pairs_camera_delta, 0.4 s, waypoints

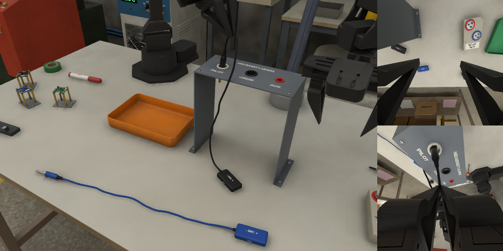R 83 -188 632, 43 90 5, 79 -40 47, 2. L 256 -2 534, 2 82 57, 83 30 -47, 66. Camera 531, -1 -81 -59

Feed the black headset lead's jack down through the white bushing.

R: rotation rx=+0.0 ry=+0.1 rz=+0.0 grip=-2 | L: position x=+0 y=+0 z=+0
